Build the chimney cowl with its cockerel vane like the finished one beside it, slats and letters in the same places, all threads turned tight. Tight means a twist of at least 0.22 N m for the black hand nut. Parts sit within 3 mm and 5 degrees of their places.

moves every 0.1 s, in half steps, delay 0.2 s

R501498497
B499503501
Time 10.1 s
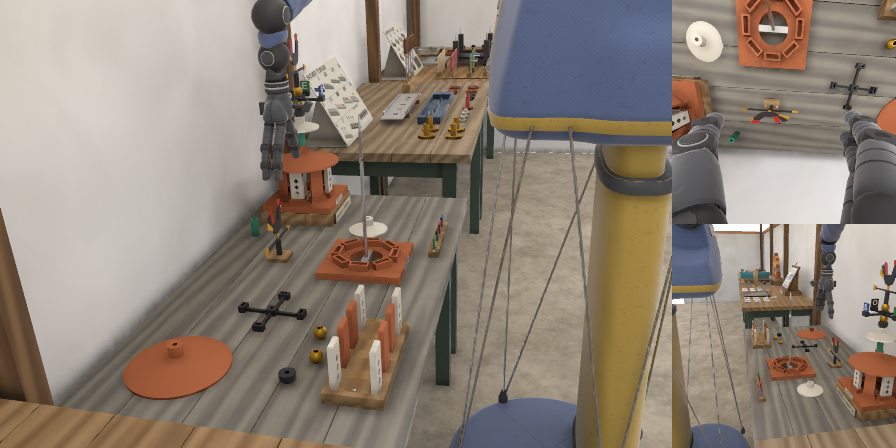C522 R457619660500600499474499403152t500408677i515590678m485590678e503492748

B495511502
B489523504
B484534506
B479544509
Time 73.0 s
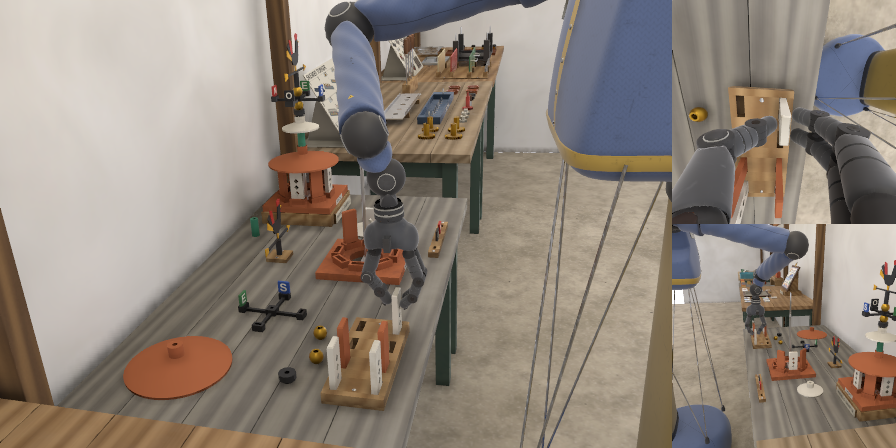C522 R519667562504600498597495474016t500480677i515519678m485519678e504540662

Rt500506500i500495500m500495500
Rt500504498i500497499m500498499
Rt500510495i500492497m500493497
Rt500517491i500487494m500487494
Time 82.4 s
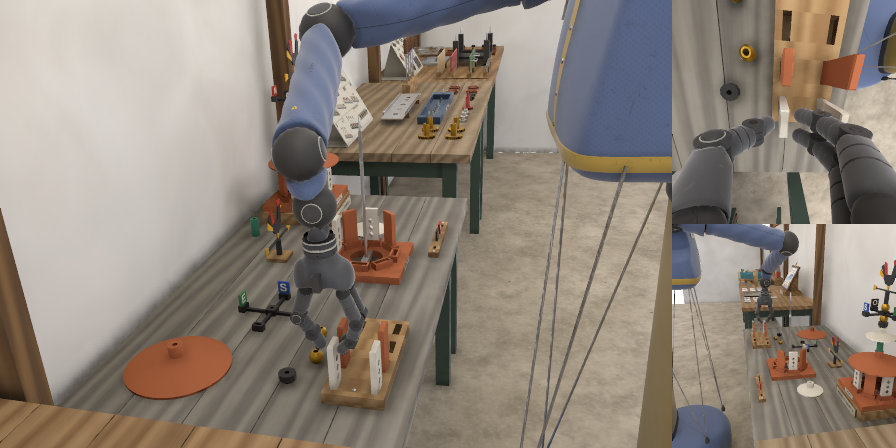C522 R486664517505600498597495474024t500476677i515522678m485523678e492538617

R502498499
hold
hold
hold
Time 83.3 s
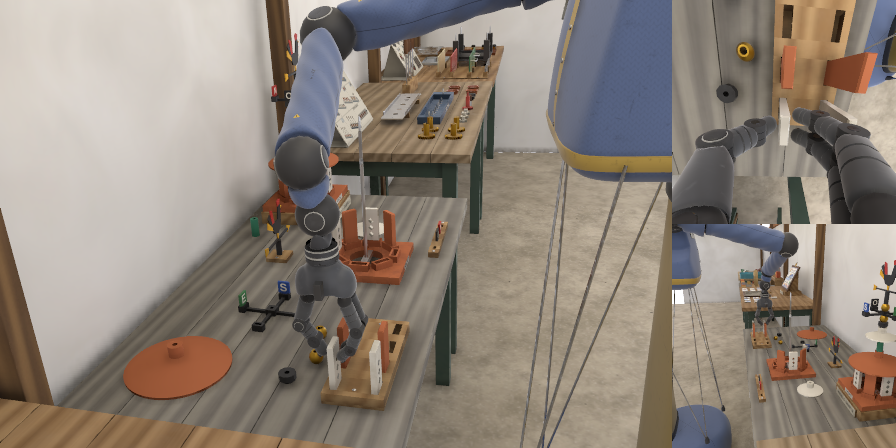C522 R486667517504600498597496474017t500480677i515519678m485519678e492539617

Rt500505500i500495500m500495500
Rt500503499i500497499m500498499
Rt500510495i500492496m500493496
Rt500517491i500487494m500488494
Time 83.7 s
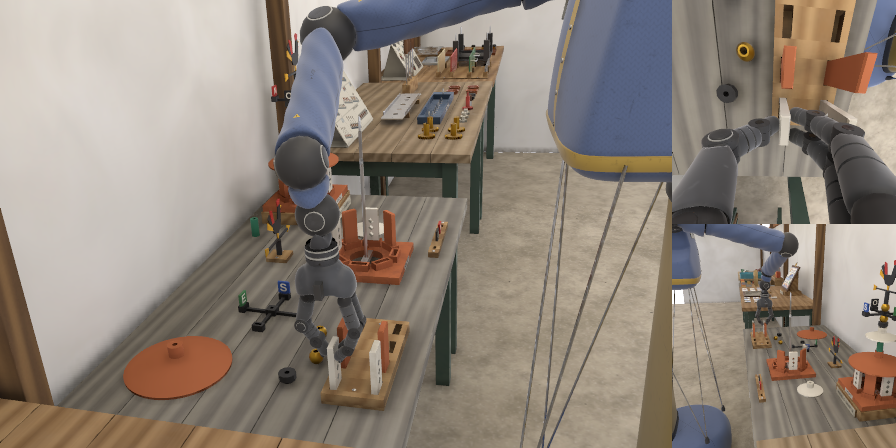C522 R486667517504600498597496474009t500484677i515515679m485515679e492539617

Rt500519491i500486494m500486494
Ri500486494
hold
hold
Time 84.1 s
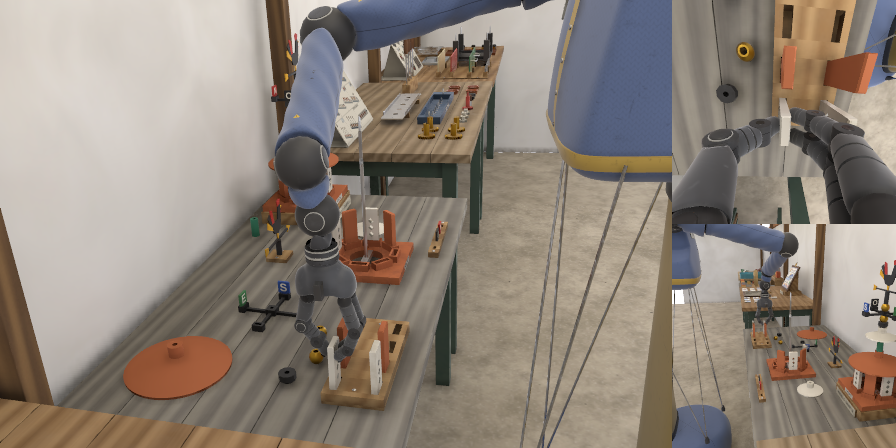C522 R486667517504600498597496474006t500485676i515514678m485515677e492539617

R501484497
R499466498
R496444502
R490432507
R475436529
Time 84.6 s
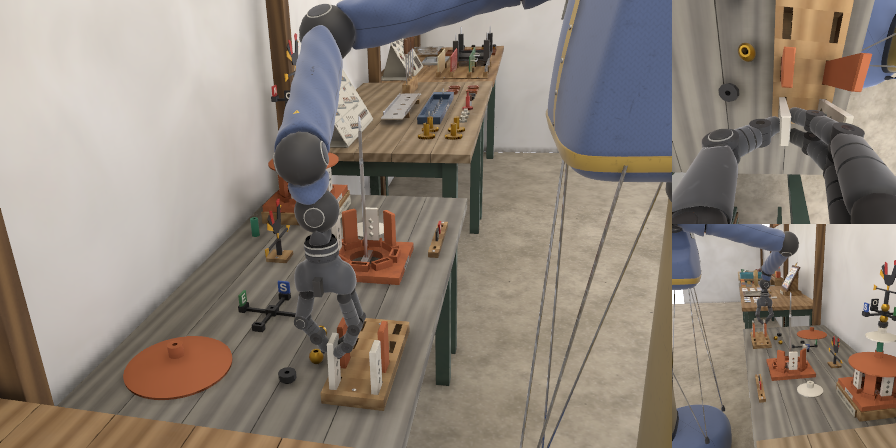C522 R486664517504600498597496474006t500485676i515514678m485515677e492537617

R464450555
R476466583
R499478600
R520486607e520480602
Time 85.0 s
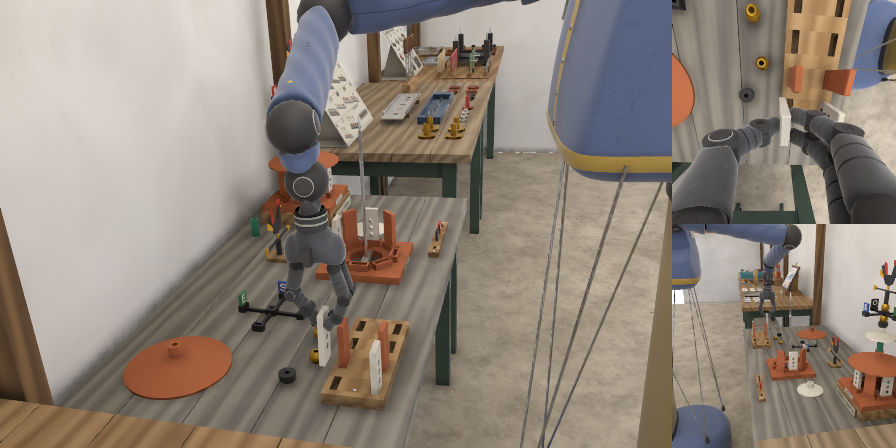C522 R481652523503600498597496474006t500486676i515514678m485515677e491529625

R531490606
R536492603
R540494601502502499500
R544494604
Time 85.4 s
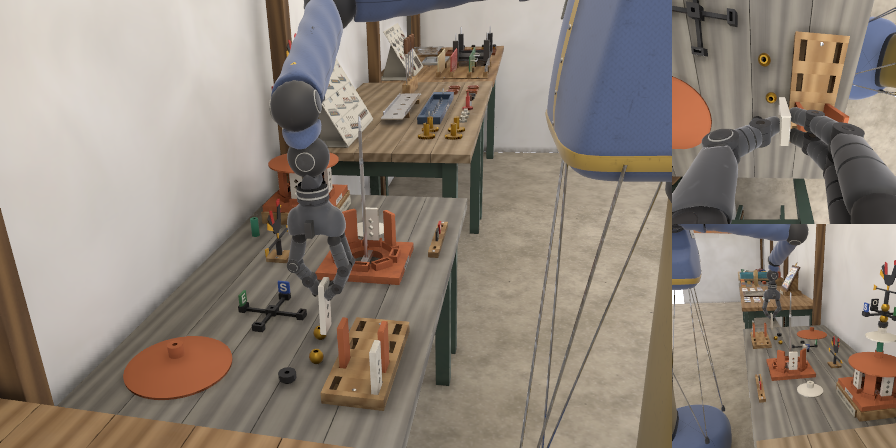C522 R483649545503600498597496474006t500486676i515514678m485515677e495524646

R544494601e543488597
R546496600e547486597
R546494600e552490595
R547496602e559488598
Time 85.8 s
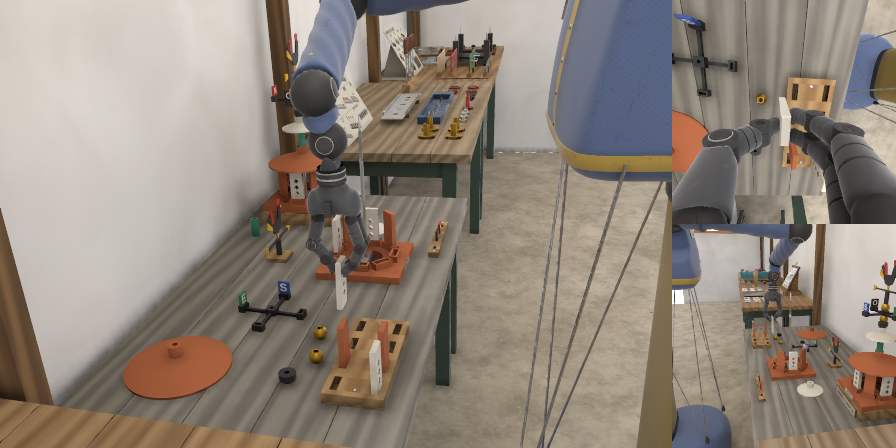C522 R492648567503600498596497473006t500486676i515514678m485515677e504522667

R545496603
R546496600
R546496600
R546496600e581488593
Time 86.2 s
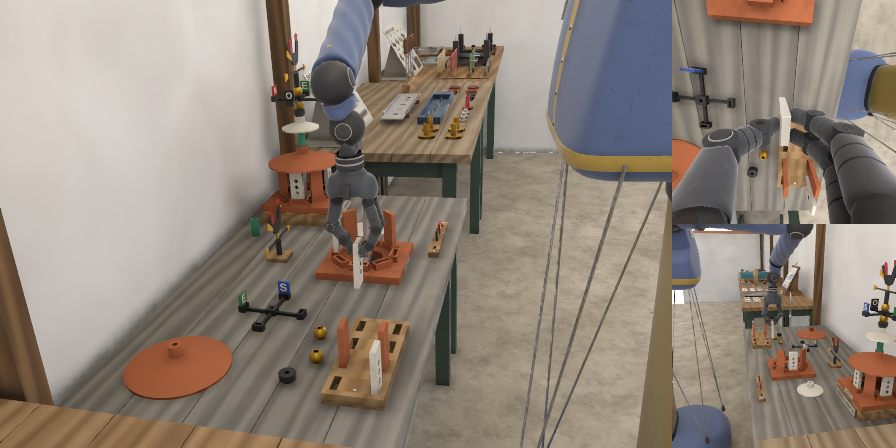C522 R501647589503600498596497474006t500486676i515514678m485515677e516519688

R546496600e586486590
R547496597e591488587
R547498602e600490585
R544500601e603492579
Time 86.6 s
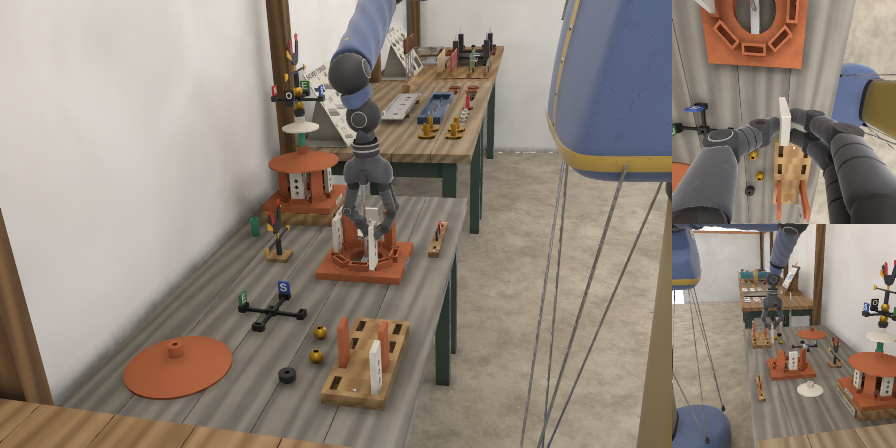C522 R512647614503600498596497473006t500486676i515514678m485515677e537517712

R543502602501502502500e611490577
R541506603
R536512598
R524524584502500499500
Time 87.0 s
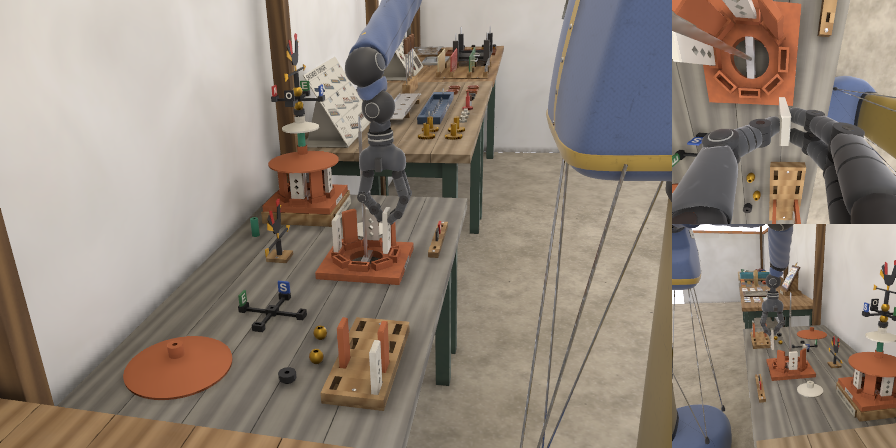C522 R520648633502600498596497473006t500486676i515514678m485515677e554515724

R513534563
R503536532
R501530511
R501516497e497504499
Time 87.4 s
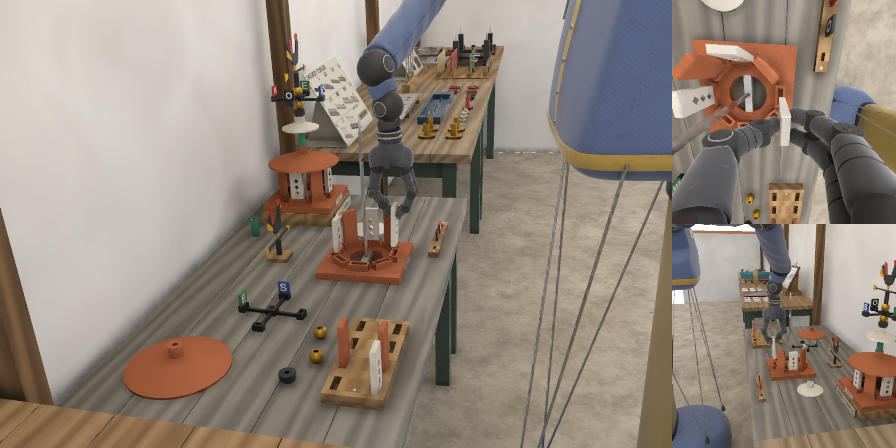C522 R525654652502600498596497473006t500486676i515514678m485515677e573518734

hold
hold
hold
R504498498
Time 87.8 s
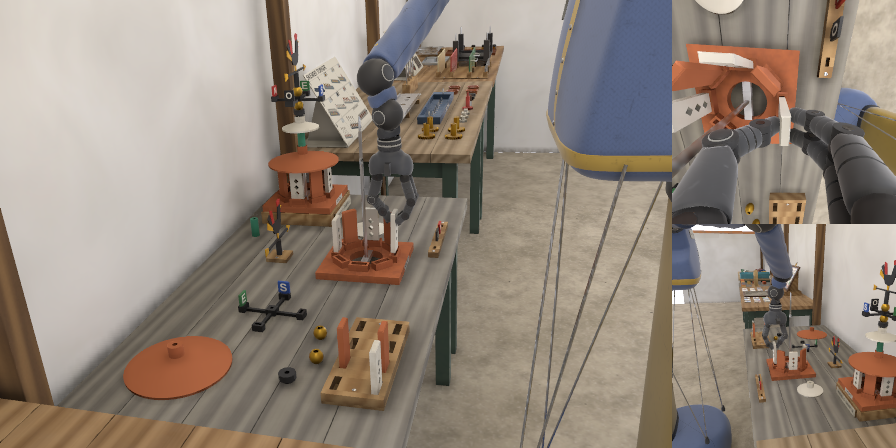C522 R525658652502600498596497473006t500486676i515514678m485515677e572518733

R503502496
R501506497501502502500
R501508497
R501508497
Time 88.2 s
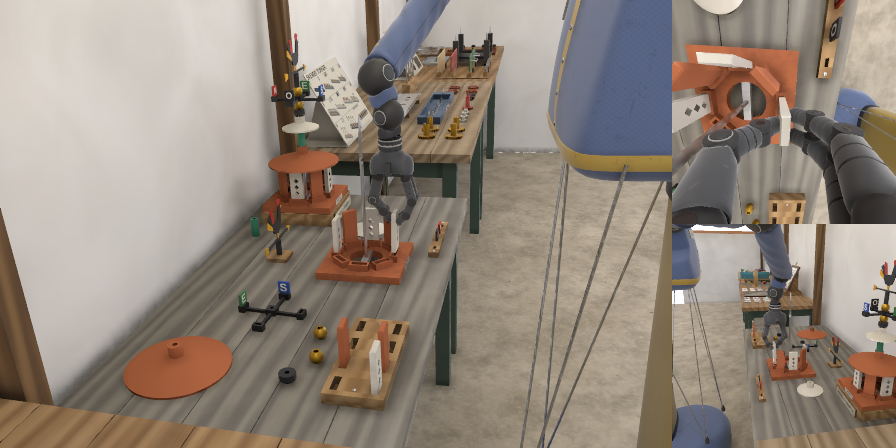C522 R525658652502600498596497473006t500486676i515514678m485515677e572518733

R501508497
R501508497
R501506497
R502506499
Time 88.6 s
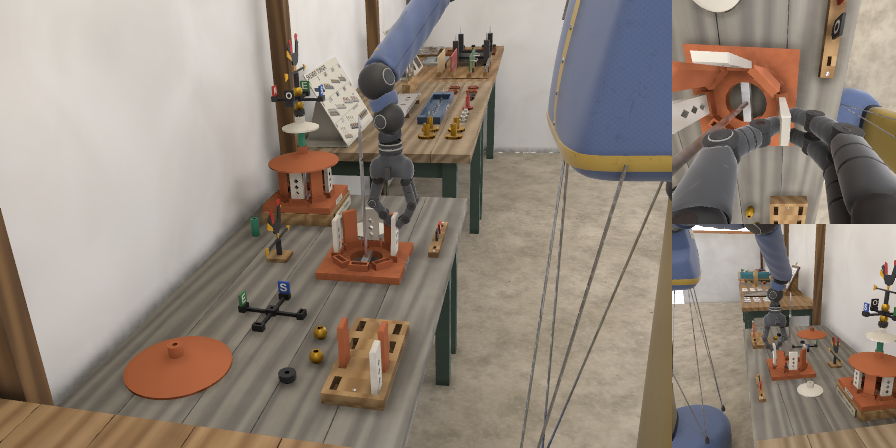C522 R525660652502600499596498472006t500486676i515514678m485515677e571520733

R502508499
R504508498
R501504497
R501502497
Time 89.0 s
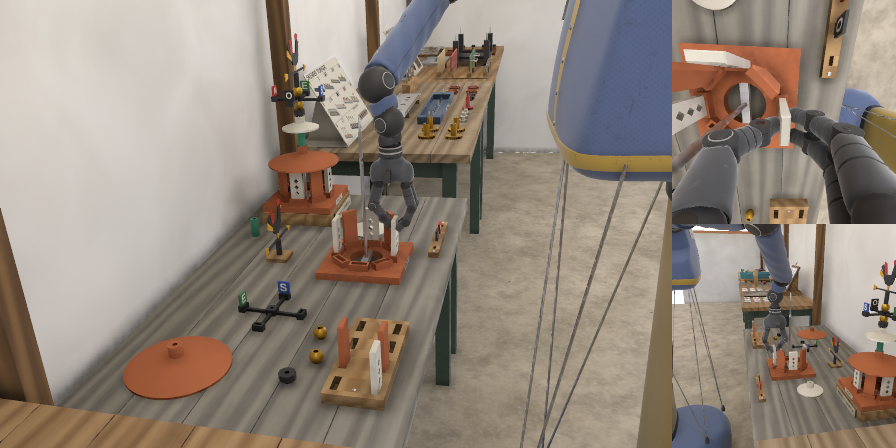C522 R525663652502600499596498472006t500486676i515514678m485515677e571521733

R501500497
hold
hold
R501500497t500511495i500491496m500492497
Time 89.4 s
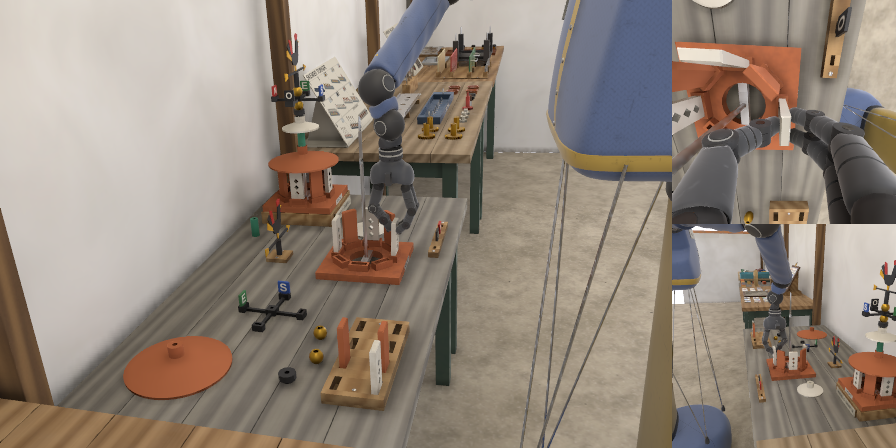C522 R525664652501600499596498472006t500486676i515514678m485515677e571522733

Rt500502499i500498499m500498499
Rt500499500i500501500m500501500
R502494499t500498500i500502500m500502500
R502484499t500497500i500504500m500504500
R501468497t500494500i500506500m500506500
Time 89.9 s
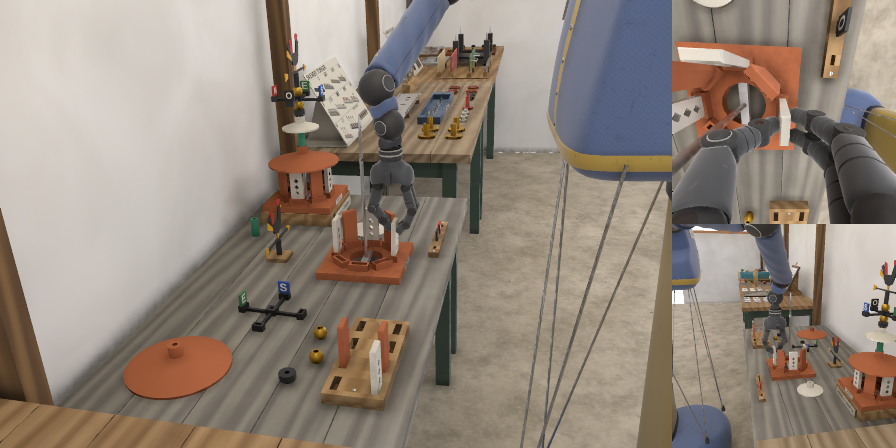C522 R525664652501600499596498472009t500484676i515515678m485516678e571522733

R502444495t500494500i500506500
R502430487e506466503
R497436461e477470490
R492454430
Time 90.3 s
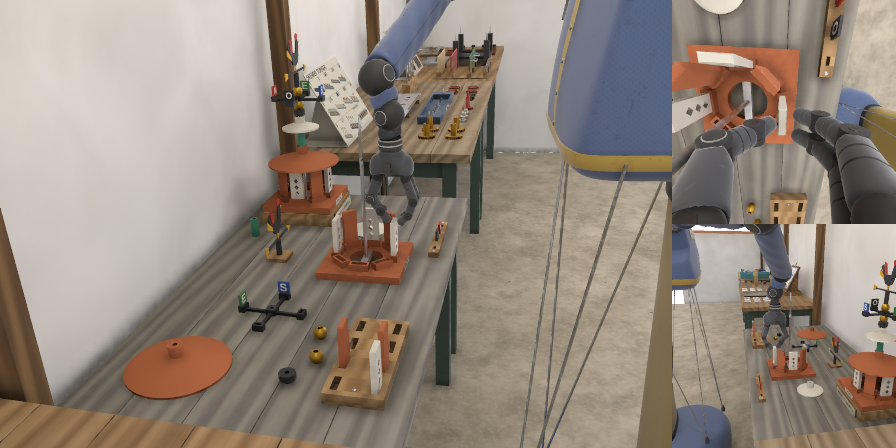C522 R525656652501600498596498472021t500478676i515521678m485522678e573519734

R484472406501500497500
R476482395e400506444
R472490391e393504434
R469494390
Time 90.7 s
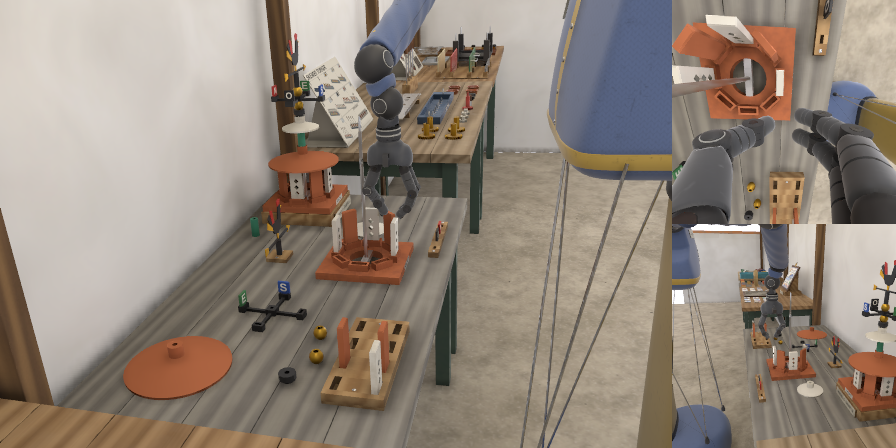C522 R523647637502600499596498472023t500477676i515523678m485522678e562515729

R470496392500498500500
R470498392e410516423
R469498390e411510418
R467500391e418514414
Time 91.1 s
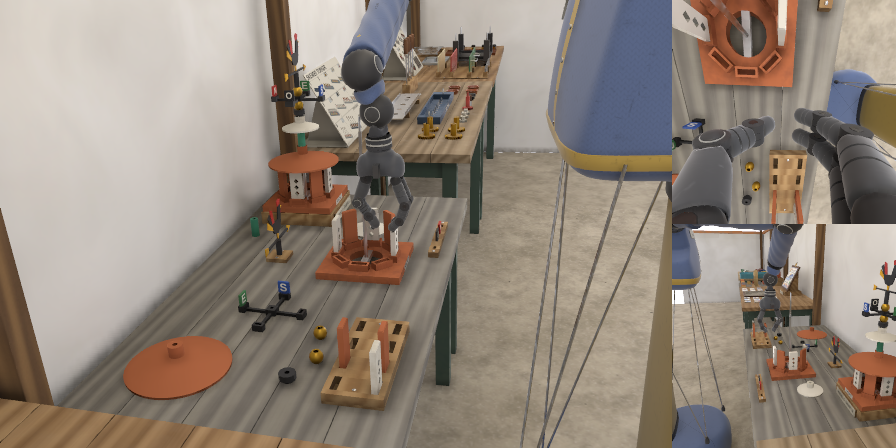C522 R516647615502600499596497472023t500477676i515523678m485522678e539517713

R468500392e426514417
R468500392e432516414
R468500392e436518409
R468502392500498500500e440514407
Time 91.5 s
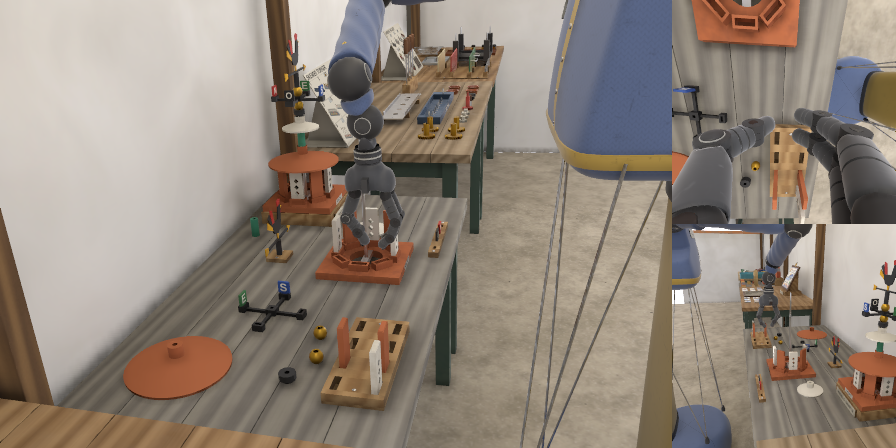C522 R509647592503600499596497473023t500477676i515523678m485522678e520519693

R468502392e446512411
R467502391e451516408
R468504392498500501500e458516407
R468506392e462518407
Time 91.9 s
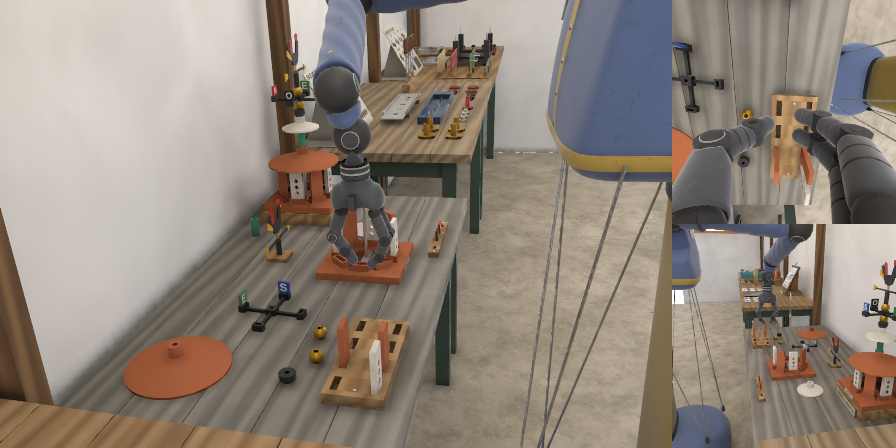C522 R501648567503600499596497473023t500477676i515523678m485522678e503523667

R468510392e466518405
R470514396
R472522409500498500500
R478536424
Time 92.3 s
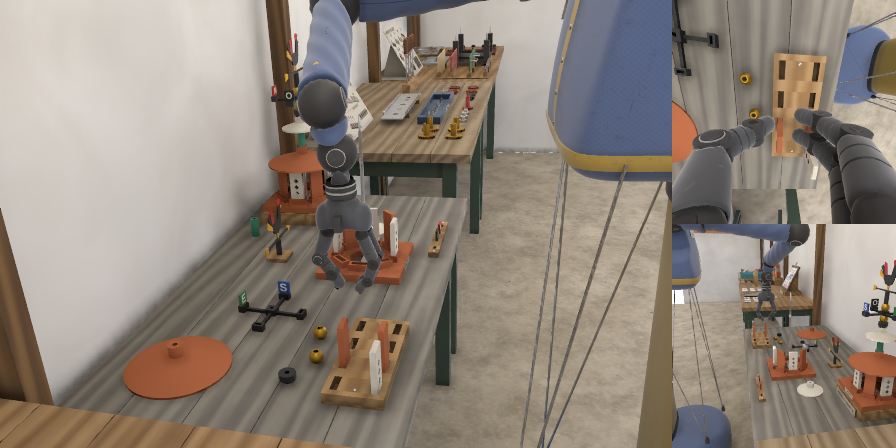C522 R495650547504600499596496473023t500477676i515523678m485522678e497526650

R486554453
R497566481
R501558497
R503540501
